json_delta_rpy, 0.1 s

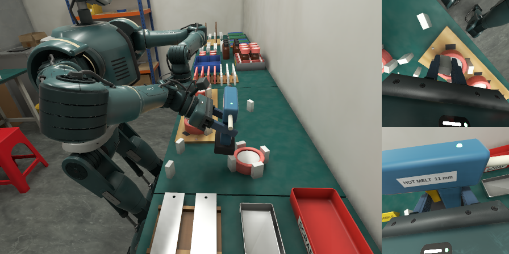R 477 -203 176, 87 -1 -50, -1 -100 1, 58. L 316 -7 124, 1 -1 -100, -49 87 -1, 25. Base. Camera 438 -745 513, -12 84 -52, 99 9 -8

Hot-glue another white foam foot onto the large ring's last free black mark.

{"right": {"grip": 0.50}, "left": {"position": {"x": -5.7, "y": 0.6, "z": -16.3}, "rotation": {"roll": 0.2, "pitch": 0.1, "yaw": 4.2}, "grip": 0.21}}
